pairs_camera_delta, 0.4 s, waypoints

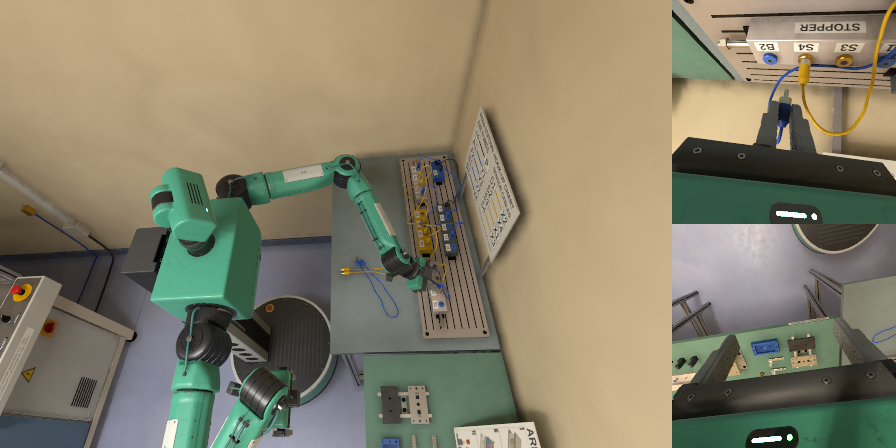R -115 441 843, 12 54 83, 0 -84 55, 110. L 352 218 1201, 77 49 41, 26 -83 50, 14. Base. Camera 1298, -12 -55 -83

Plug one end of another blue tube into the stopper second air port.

R: position x=+0 y=+0 z=+0 | L: position x=+17 y=+45 z=+9 rotation rx=-0.1 ry=+0.2 rz=-0.1 grip=-14 | base forward=+0 left=+0 turn_left=+0.0
